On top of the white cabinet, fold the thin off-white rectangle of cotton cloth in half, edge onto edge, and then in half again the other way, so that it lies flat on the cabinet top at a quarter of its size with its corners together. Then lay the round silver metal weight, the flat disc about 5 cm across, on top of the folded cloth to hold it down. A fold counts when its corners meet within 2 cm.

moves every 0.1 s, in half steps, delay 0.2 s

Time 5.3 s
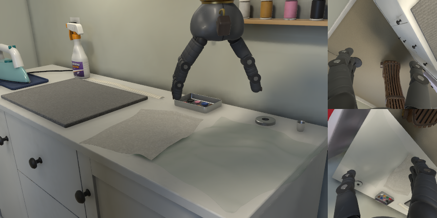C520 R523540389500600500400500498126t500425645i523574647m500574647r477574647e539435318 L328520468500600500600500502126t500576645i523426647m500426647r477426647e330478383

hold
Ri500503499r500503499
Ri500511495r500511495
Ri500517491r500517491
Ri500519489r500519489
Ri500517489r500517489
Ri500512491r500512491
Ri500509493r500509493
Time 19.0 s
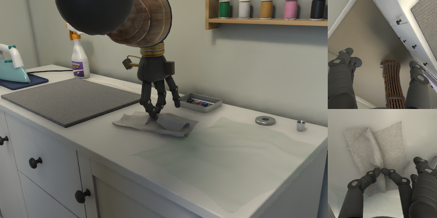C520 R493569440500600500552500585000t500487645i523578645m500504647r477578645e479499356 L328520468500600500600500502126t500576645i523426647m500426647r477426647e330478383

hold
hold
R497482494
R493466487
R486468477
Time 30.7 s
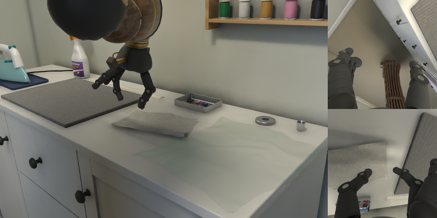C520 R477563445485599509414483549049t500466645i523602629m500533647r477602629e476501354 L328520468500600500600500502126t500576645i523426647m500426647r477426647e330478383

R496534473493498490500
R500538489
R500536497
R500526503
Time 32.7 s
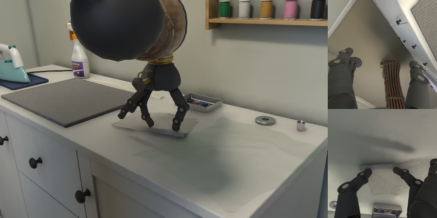C520 R498572421500600500412500548050t500466645i523602629m500533647r477602629e487504337 L328520468500600500600500502126t500576645i523426647m500426647r477426647e330478383

hold
L500500500
hold
hold
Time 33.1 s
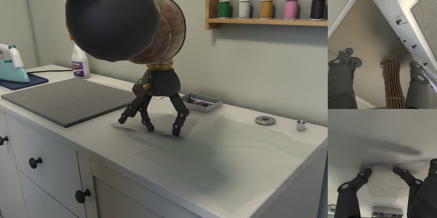C520 R498573422501600501412500548049t500466645i523602629m500533646r477602629e487504337 L328520468500600500600500502126t500576645i523426647m500426647r477426647e330478383

hold
R499496499
R500486500t500499499
R501478499
R500478500
R499486499t500500501
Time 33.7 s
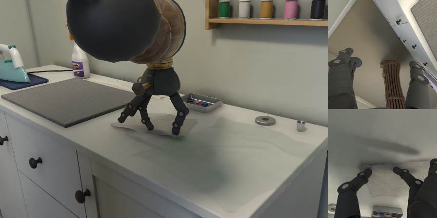C520 R498572422500600501412500548050t500465645i523602629m500533647r477602629e488504336 L328520468500600500600500502126t500576645i523426647m500426647r477426647e330478383

hold
Rt500501500
hold
R503498503t500505500m500496500
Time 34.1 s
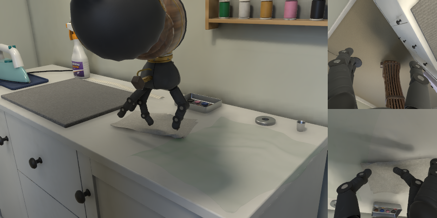C520 R498569421500600501412500548050t500465645i523602629m500533647r477602629e488503336 L328520468500600500600500502126t500576645i523426647m500426647r477426647e330478383

R511488509t500512500m500488500
R521480516t500503500m500498500
R535482528t500509498i500498502m500486497r500498502
R544490538499502501500t500503500i500501500m500497500r500501500
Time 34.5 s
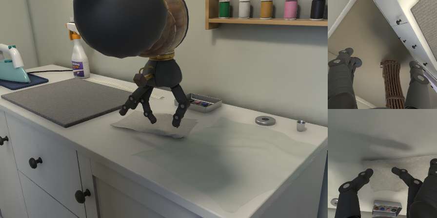C520 R500567423500600501412500548036t500472645i523602629m500526647r477602629e490502338 L328520468500600500600500502126t500576645i523426647m500426647r477426647e330478383

R537502531t500505500m500496500
R522510518t500502500m500497500r500501500
R508508506t500514495i500497503m500478492r500496504
Rt500501500i500501499m500499500r500499501
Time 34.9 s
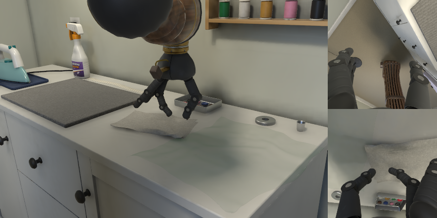C520 R508567430499600500413500549028t500476645i523602630m500522646r477603629e491498347 L328520468500600500600500502126t500576645i523426647m500426647r477426647e330478383

Rt500508498i500499500m500490497r500499501
Rt500495502i500502498m500511504r500502498
Rt500496502i500503497
Ri500504496
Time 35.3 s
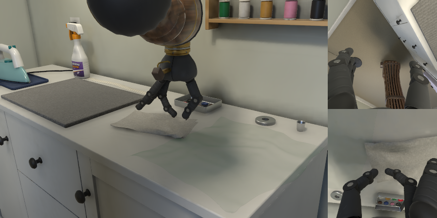C520 R508567430500600500413500548013t500482643i523599632m500512644r477601631e491498347 L328520468500600500600500502126t500576645i523426647m500426647r477426647e330478383

R500500503t500494501m500507501r500503497
R501500513500504500500t500487500i500503498m500513500
R504500524500506500500t500481500i500502498m500519500
R502500531500508500500t500484500i500504496
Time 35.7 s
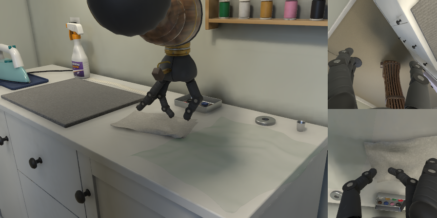C520 R508568430500600500413500549028t500476645i523599632m500522646r477600631e490498347 L328520468500600500600500502126t500576645i523426647m500426647r477426647e330478383

R500500535500508500500i500502498
R502500534501508499500m500504500
R503502533501510499500
R502504528
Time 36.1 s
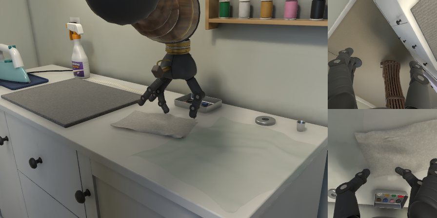C520 R509568439500600500416500555061t500460645i523603629m500539646r477600631e487495357 L328520468500600500600500502126t500576645i523426647m500426647r477426647e330478383

R502504523500504500500
R504508521
R502510520
R502510520
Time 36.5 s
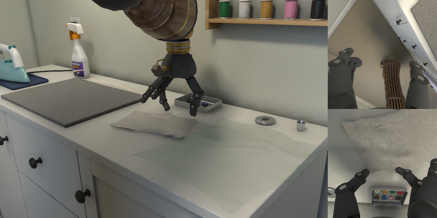C520 R509570444500600500419500558062t500459645i523603629m500539646r477600631e485490365 L328520468500600500600500502126t500576645i523426647m500426647r477426647e330478383

R502508517
R500504508
hold
hold
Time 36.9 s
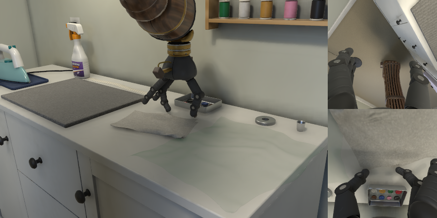C520 R510571448500600500418500558062t500459645i523603629m500539646r477600631e483486371 L328520468500600500600500502126t500576645i523426647m500426647r477426647e330478383

hold
hold
R500500500
hold
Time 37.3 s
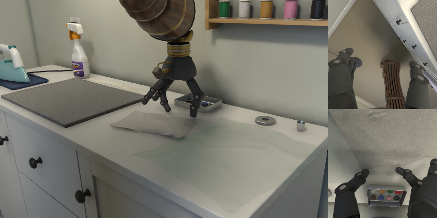C520 R510572448500600500418500558062t500459645i523603629m500539646r477600631e483486371 L328520468500600500600500502126t500576645i523426647m500426647r477426647e330478383

hold
L500498497
hold
R501500499
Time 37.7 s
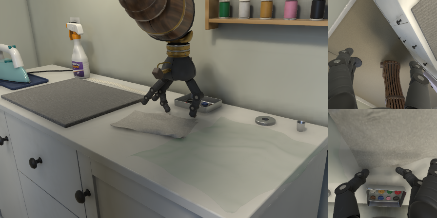C520 R509572448500600500418500558062t500459645i523603629m500539646r477600631e483486371 L328520468500600500600500502126t500576645i523426647m500426647r477426647e330478383

R501506499
R500508497
R499508499
R499506499
